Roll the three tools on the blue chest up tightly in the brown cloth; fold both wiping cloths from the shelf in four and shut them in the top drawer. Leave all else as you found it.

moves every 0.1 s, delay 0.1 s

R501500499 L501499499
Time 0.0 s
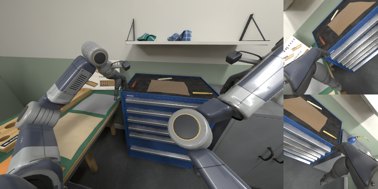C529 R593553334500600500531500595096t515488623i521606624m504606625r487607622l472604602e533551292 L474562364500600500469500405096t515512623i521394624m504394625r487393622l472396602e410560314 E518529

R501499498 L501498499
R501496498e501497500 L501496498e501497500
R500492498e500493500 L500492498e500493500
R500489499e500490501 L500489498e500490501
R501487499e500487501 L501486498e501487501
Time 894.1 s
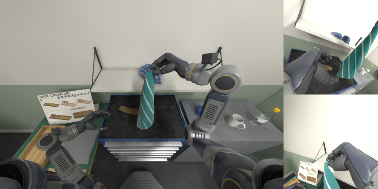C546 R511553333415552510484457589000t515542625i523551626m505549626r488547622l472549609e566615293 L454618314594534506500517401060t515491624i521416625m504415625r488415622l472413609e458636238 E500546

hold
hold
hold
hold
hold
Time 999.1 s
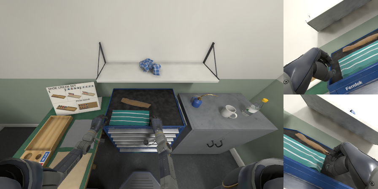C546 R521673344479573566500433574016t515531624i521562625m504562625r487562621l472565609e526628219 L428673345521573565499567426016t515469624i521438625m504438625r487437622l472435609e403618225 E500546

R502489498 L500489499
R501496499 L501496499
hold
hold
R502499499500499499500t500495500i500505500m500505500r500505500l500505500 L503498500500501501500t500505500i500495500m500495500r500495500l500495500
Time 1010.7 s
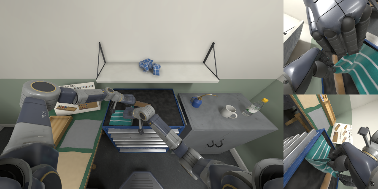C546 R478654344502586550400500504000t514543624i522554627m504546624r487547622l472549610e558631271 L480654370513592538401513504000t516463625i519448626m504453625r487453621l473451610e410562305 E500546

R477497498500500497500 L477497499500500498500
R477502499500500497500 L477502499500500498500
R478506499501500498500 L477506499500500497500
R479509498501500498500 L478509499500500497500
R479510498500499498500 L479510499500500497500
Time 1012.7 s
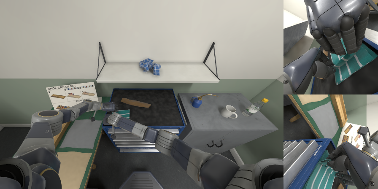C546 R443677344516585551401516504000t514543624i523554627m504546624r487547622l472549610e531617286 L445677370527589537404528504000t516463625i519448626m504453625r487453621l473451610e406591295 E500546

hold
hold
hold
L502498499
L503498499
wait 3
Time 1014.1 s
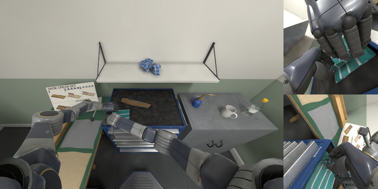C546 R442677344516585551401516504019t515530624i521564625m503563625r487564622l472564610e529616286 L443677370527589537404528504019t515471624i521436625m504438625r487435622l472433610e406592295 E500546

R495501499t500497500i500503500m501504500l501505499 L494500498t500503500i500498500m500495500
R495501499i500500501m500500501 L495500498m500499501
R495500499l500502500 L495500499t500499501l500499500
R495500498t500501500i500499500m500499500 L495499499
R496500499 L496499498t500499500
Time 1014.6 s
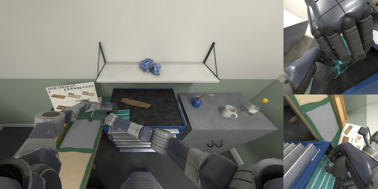C546 R438678344516585551401516504025t515527624i521567625m504566626r488567621l472569609e525614286 L439678370527589537404528504025t515473625i521434625m504433625r487434622l472431609e408593295 E500546

R496499499 L497499498
R498499499 L498499498
R500500498 L499499498
R501500498
hold
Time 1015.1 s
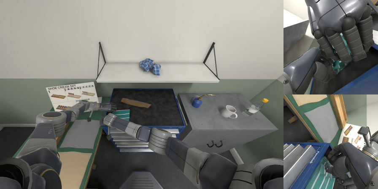C546 R436678344516585551401516504025t515527624i521566625m504567625r488567621l472569609e523613286 L437678370527589537404528504024t515473624i521434625m504433625r487434622l472431609e408594295 E500546

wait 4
R502498498
hold
hold
hold
R501497499 L500496498
R500494499 L499494498
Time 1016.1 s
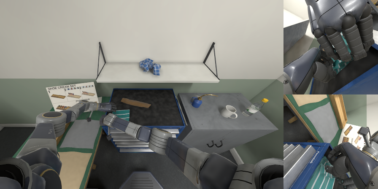C546 R436678344516585551401516504025t515527624i521566625m504567625r488567621l472569609e523613286 L437678370527589537404528504024t515473624i521434625m504433625r487434622l472431609e408593295 E500546

R499490499 L499490497
R500486499 L501486497
R506485499 L506485498
R513487499 L512486498e494487501
R518490500 L517489498e496489501
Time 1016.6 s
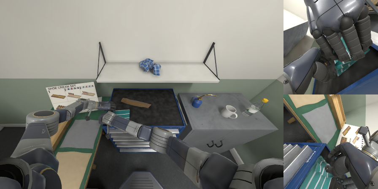C546 R438672344515585551401516504025t515527624i521566625m504567625r488567621l472569609e527614287 L438672370527589537404528504024t515473624i521434625m504433625r487434622l472431609e403587294 E500546

R520493500 L520493499e500494503
R520497499 L521497499e503497504
R520499499 L520498499
R521501499 L520500498
R520502499 L520502498
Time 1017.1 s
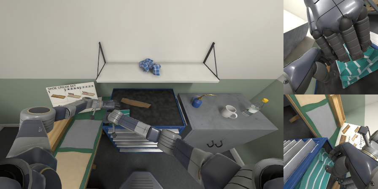C546 R448670344515585551401515504025t515527624i521566625m504567625r488567621l472569609e537620286 L448670370527589537404528504024t515473624i521434625m504433625r487434622l472431609e402584295 E500546

R518503499 L518503498
R516504499 L515504498
R511503500 L510503499
R506502499 L506501499
R503500499 L503500499
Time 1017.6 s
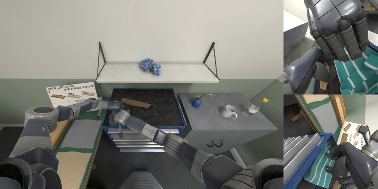C546 R455672345515585551401515504025t515527624i521566625m504567625r488567621l472569609e542623283 L456672370527589537404528504024t515473624i521434625m504433625r487434622l472431609e404586296 E500546

hold
hold
R501499498500500502500t500496500i500504500m500504500r500504500l500505500 L500498498501500502500t500505500i500495500m500495500r500495500l500495500
R500499498500500504500t500492500i500508500m500508500r500508500l500508500 L499498498501500504500t500508500i500492500m500492500r500492500l500492500
R498499498500500507500t500493500 L497498498500500507500
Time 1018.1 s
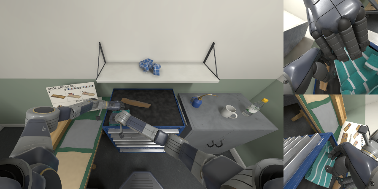C546 R456672344514585551401514504029t515525624i521568625m504569625r488569621l472571609e543623282 L456672370526589538404526504029t515475624i521431625m504431625r487431622l472429609e404585296 E500546

R496499498500500510500 L495498498500500510500
R495499498500500513500 L493498499500500513500
R495500497500499514500 L493498499500500514500
R495500498500499515500e510505495 L493498498500500515500e503482507
R494500498500500515500e509503496 L493499498500500515500e504485506
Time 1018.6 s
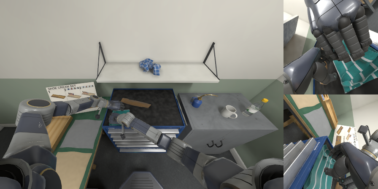C546 R452672344494586550400492503040t515520624i521574625m504574625r488575621l472577609e547627278 L451672370505593538400504504040t515480624i521426625m504426625r487426622l472423609e403574299 E500546

R493503498500500514500 L492502499500500514500e506488506
R493507498500500512500 L492506499500500512500e508494507
R495510499500500509500 L494510499500500509500e507503505
R496511499501500506500 L496511499500500506500e505509502
R497509499501500503500 L498509499500500503500e503510500
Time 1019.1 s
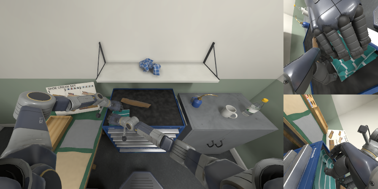C546 R447676344476583550405470503040t515520624i521574625m504574625r488575621l472577609e549627278 L446675370485591538402482504040t515480624i521426625m504426625r487426622l472423609e406572302 E500546

R499505498500500502500 L499505499e502507500
R500502498 L501502498500500501500e501504499
Le502502501
hold
hold
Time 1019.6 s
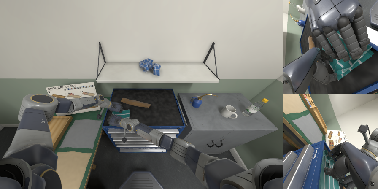C546 R446679344474582551405467503040t515520624i521574625m504574625r488575621l472577609e549626280 L445678370482591537402480504040t515480624i521426625m504426625r487426622l472423609e406574302 E500546

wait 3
L501499499
hold
L501499499
hold
hold
R500498498 L500499499
R499498498 L499500499
R497499498 L497500499
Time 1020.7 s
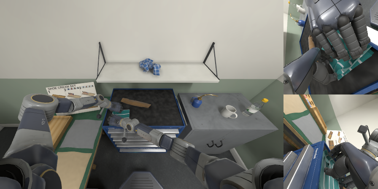C546 R446678344474582550405468503040t515520624i521574625m504574625r488575621l472577609e549626279 L444678370483591537402480504040t515480624i521426625m504426625r487426622l472423609e406574301 E500546

R495499499 L496500498
R493498499 L494500498
R493499498 L493500499
R493499498 L493499499
R493498498 L494499498
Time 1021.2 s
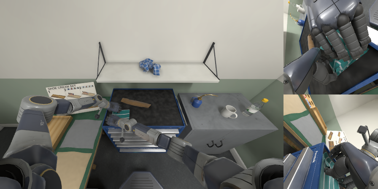C546 R442679344474582550405468503040t515519624i521574625m504574625r488575621l472577609e545625281 L441678370483591537402480504040t515480624i521426625m504426625r487426622l472423609e405575300 E500546

R493497498 L494498499
R494496498 L494497499
R494495499 L493496499
R494494498 L493496499
R494495498 L494497499
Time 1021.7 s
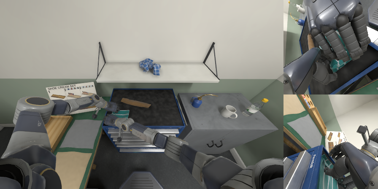C546 R438677344474582550405468503040t515519624i521574625m504574625r488575621l472577609e542624281 L436677370483591537402480504040t515480624i521426625m504426625r487426622l472423609e403575299 E500546

R493497498 L494498499
R493498498 L494499499
R493499498 L493500498
R493501498 L493500498
R494501499 L493500499
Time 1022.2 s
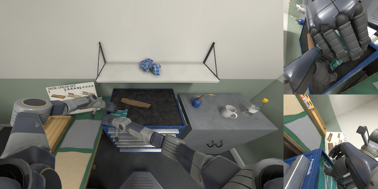C546 R433677344474582550405468503040t515519624i521574625m504574625r488575621l472577609e537622282 L432677370483591537402480504040t515480624i521426625m504426625r487426622l472423609e401575297 E500546

R494501498 L494501499
R494502498 L494502499
R493501498 L493501499
R494499498 L493499499
R494498497e493492506 L495499498
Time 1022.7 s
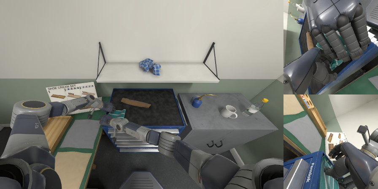C546 R429678344474582550405468503040t515519624i521574625m504574625r488575621l472577609e533619285 L428678370483591537402480504040t515480624i521426625m504426625r487426622l472423609e401577296 E500546

R495498497e493492506 L496499498
R497498498e495494504 L497499499
R499498498e497497503 L498499499
Re499498502
hold
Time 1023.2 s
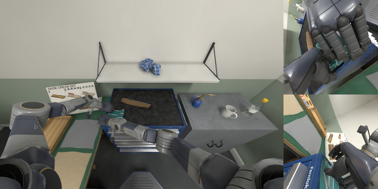C546 R427678344474582550405467503040t515519624i521574625m504574625r488575621l472577609e531616287 L426678370483591537402480504040t515480624i521426625m504426625r487426622l472423609e400577296 E500546

hold
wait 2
R503498497 L503499499
R505498497 L505499499
R507498498 L507499498
R510499498 L509499498
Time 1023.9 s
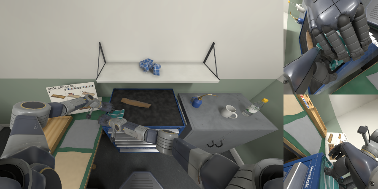C546 R428678344473582550406467503040t515519624i521574625m504574625r488575621l472577609e532618286 L427679370483591537402480504040t515480624i521426625m504426625r487426622l472423609e401577296 E500546

R512498498 L512499499
R514498497 L515499499
R515498498 L516499499
R515499498 L516498499
R515499498 L516499498
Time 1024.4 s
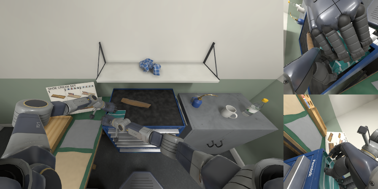C546 R434678344473582550406467503040t515519624i521574625m504574625r488575621l472577609e539622283 L434679370482591537402480504040t515480624i521426625m504426625r487426622l472423609e403576298 E500546

R515499498 L515499498
R515499498e513503499 L515499499
R514498498e512502500 L514499499
R512499498e510502499 L513499499
R510499498e507502499 L511499499
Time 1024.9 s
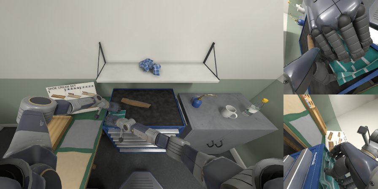C546 R442679344473582551406467503040t515519624i521574625m504574625r488575621l472577609e546625281 L442679370482591537402480504040t515480624i521426625m504426625r487426622l472423609e405575301 E500546

R507498498e505501500 L507499498
R505499498 L505499498
hold
hold
hold
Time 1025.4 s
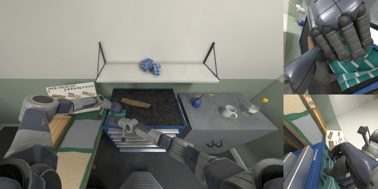C546 R445679344474582550405468503040t515519624i521574625m504574625r488575621l472577609e548626280 L444679370482591537402480504040t515480624i521426625m504426625r487426622l472423609e406575301 E500546

hold
R502496499t500506500i500495500m500495500r500495500l500495500 L501498499
R502493499 L501496499
R503488499t500506500i500495500m500495500l500495500 L500494500
R505484500t500505500i500495500m500495500r500496500l500495500 L499492500
R508487502498499503500t500504500i500495500m500495500r500496500l500495500 L498490500
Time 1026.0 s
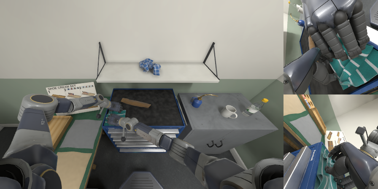C546 R446674344474582551405467503028t515526624i521568625m504569625r488570621l472571609e549627278 L444677370483591537402480504040t515480624i521426625m504426625r487426622l472423609e406573301 E500546

R511493503496498505500t500504500i500495500m500495500r500496500l500495500 L495489500
R514497505495497506500t500504500i500495500m500495500r500496500l500495500e516491515 L492490500498499500500
R515497505494497506500t500504500i500495500m500495500r500496500l500494500e515492512 L490492499497499499500
R516497505494498507500t500504500i500495500m500495500r500496500l500494500e510498502 L488495498496499499500
R515497504495497507500t500504500i500495500m500495500r500496500l500494500 L487496497495499499500e497507496
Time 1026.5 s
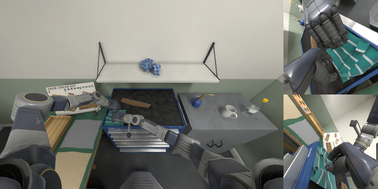C546 R452672347462583541410457503014t515532624i521561625m504561625r488563621l472562609e557624283 L439673370483593533402481503040t515480624i521426625m504426625r487426622l472423609e404571300 E500546

R514498504495497507500t500504500i500495500m500495500r500496500l501494500 L490497495495499499500
R514499505495497507500t500504500i500495500m500495500r500496500l501494500 L493498494495498499500
R512501505495497506500t500505500i500495500m500495500r500495500l500495500 L497499493495498499500
R511503506494497506500t499505500i500494500m500495500r500495500 L500500491494498499500
R509507506494497507500t499505500m500496500r500495500l500498500 L502500488494499499500e500503499
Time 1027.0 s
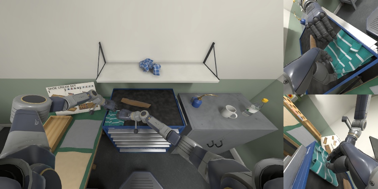C546 R458673350450581530416447503000t515539625i521553626m504553626r488556621l472554609e556625281 L435672367485596523401484502040t515480624i521426625m504426625r487426622l472423609e403572299 E500546

R507511505495497507500i500498500m500499500r500495500 L501499486495499499500e496506497
R504513502t501506498i500496498m500498499r500496500 L500500484495498499500
R502514499t501509497i499494498m500497499 L500500484495498499500
R501511498500500500500t501511496i499493497m500496498 L501500484495499499500
R501507499t501511496i499492497r500496500l500496500 L501500484495499499500
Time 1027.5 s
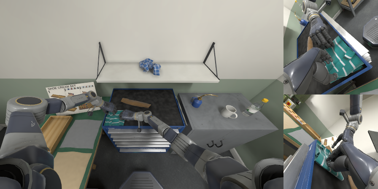C546 R460680351444579525419441503000t514542624i521551626m504550625r488551621l472553609e550624283 L435673359486598513401486501040t515480624i521426625m504426625r487426622l472423609e400572297 E500546

Rr500496500 L501501485495499499500
Rm500497499 L501502486495499499500
L501503487496499499500
L502504488497499500500e498507497
L503507490e498511496
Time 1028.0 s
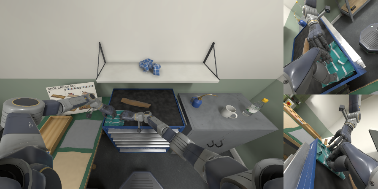C546 R460681352444579525419441503000t514543624i521551626m504549625r488547621l472549609e549623284 L435675351487599504401487501040t515480624i521426625m504426625r487426622l472423609e398573295 E500546

L504509492e500512498
L504508494
L504506496
L502504497
L501502498500500500500
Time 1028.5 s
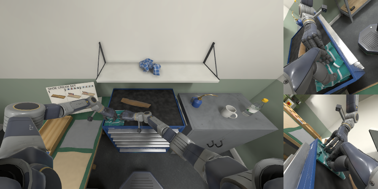C546 R460681352444579525419441503000t514543624i521551626m504549625r488547621l472549609e550623284 L436679349487599504401487500040t515480624i521426625m504426625r487426622l472423609e398577294 E500546

L501500498
hold
hold
R502500498
R502501498
R501501499 L501500499
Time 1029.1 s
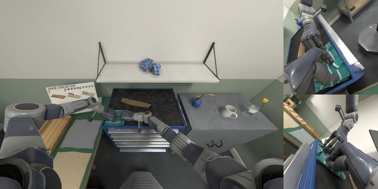C546 R460681352444579525419441503000t514543624i521551626m504549625r488547621l472549609e550623284 L436679349488599504401488500040t515480624i521426625m504426625r487426622l472423609e398577294 E500546

R501501499 L500500499
Ri499492497 L499500499
L497500499
L496500499
L496499499
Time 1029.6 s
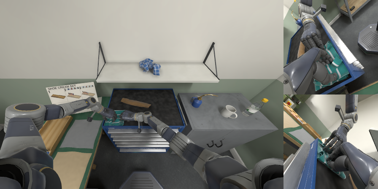C546 R460681352444579525419441503000t514544623i521552626m504549625r488547621l472549609e549623284 L435680349488599504401488500040t515480624i521426625m504426625r487426622l472423609e397577293 E500546

L496499499
L495499499
L495499499
L495499499
L495498499
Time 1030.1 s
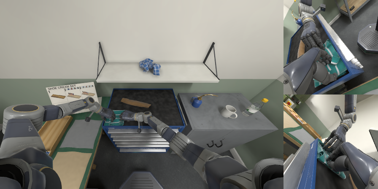C546 R460681352444579525419441503000t514544623i521552626m504549625r488547621l472549609e549623284 L432680349488599504401488500040t515480624i521426625m504426625r487426622l472423609e397578292 E500546

L496497499
L496497499
L497498499
L498498499
hold
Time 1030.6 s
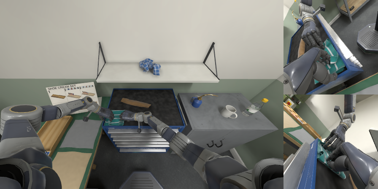C546 R460681352444579525419441503000t514544623i521552626m504549625r488547621l472549609e549623284 L429679349488599504401488500040t515480624i521426625m504426625r487426622l472423609e396577292 E500546

hold
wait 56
L500499499
hold
L499499499500500502500
L498499499500500503500
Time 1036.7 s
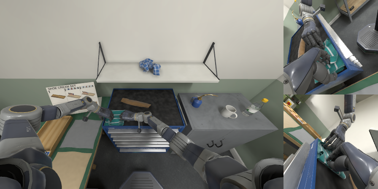C546 R460681352444579525419441503000t514544623i521552626m504549625r488547621l472549609e549623284 L428679349486599504401486500040t515480624i521426625m504426625r487426622l472423609e396577292 E500546

L497499499500500503500
L496500499500500503500
L495500499500500503500
L494499499500500503500
L493500499
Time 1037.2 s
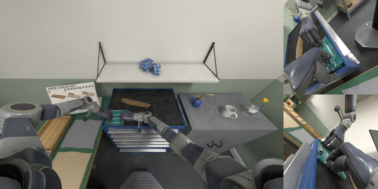C546 R460681352444579525419441503000t514544623i521552626m504549625r488547621l472549609e549623284 L425679349481598504402481500040t515480624i521426625m504426625r487426622l472423609e396575293 E500546

L492501499
L492500499
L492499499
L493499499
L494499499
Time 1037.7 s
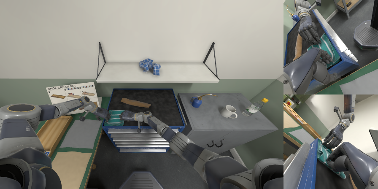C546 R460681352444579525419441503000t514544623i521552626m504549625r488547621l472549609e549623284 L421679349481598504402481500040t515480624i521426625m504426625r487426622l472423609e395576291 E500546

L496499499
L498499499
hold
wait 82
L501498499
L501495500
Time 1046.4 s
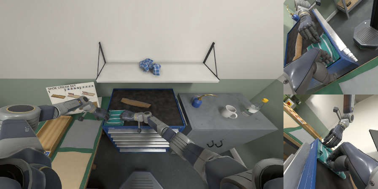C546 R460681352444579525419441503000t514544623i521552626m504549625r488547621l472549609e549623284 L419679349481598504402481500040t515480624i521426625m504426625r487426622l472423609e395576291 E500546

L501492500
L502489501
L503488504501500500500
L505488506
L507491509502501500500
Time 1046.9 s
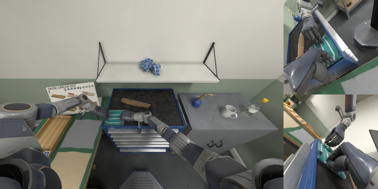C546 R460681352444579525419441503000t514544623i521552626m504549625r488547621l472549609e549623284 L420674351481598505402481500040t515480624i521426625m504426625r487426622l472423609e395572292 E500546

L509494510503501500500
L510496511
L511496511502500500500
L511497510503500500500
L511498510
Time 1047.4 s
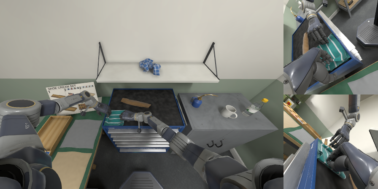C546 R460681352444579525419441503000t514544623i521552626m504549625r488547621l472549609e549623284 L424672357481598509402481500040t515480624i521426625m504426625r487426622l472423609e397572295 E500546

L511499510502501500500
L512499510502501500500
L512500509502500500500
L512501508502500500500
L512503508
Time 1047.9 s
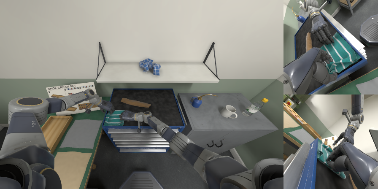C546 R460681352444579525419441503000t514544623i521552626m504549625r488547621l472549609e549623284 L430672363481597512402481500040t515480624i521426625m504426625r487426622l472423609e402574298 E500546

L512505508502500500500
L510508505
L506511503
L501511501
L496510499
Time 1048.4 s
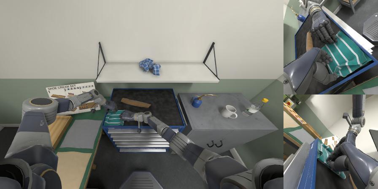C546 R460681352444579525419441503000t514544623i521552626m504549625r488547621l472549609e549623284 L434677367481597514402481500040t515480624i521426625m504426625r487426622l472423609e407579301 E500546

L491505499
L487501499
L485499499
L485499499
L485499499
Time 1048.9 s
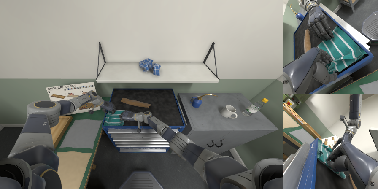C546 R460681352444579525419441503000t514544623i521552626m504549625r488547621l472549609e549623284 L428679367481597514402481500040t515480624i521426625m504426625r487426622l472423609e406582300 E500546

L486500498
L488500498
L489499499
L493499499
L496499499
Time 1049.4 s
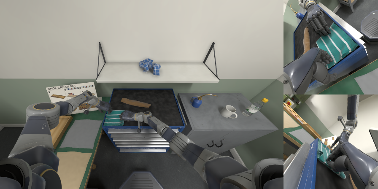C546 R460681352444579525419441503000t514544623i521552626m504549625r488547621l472549609e549623284 L420679367481597514402481500040t515480624i521426625m504426625r487426622l472423609e406583299 E500546

hold
hold
hold
hold
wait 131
R501499498 L501494498t500498500i500501500m500502500r500503500l500502500
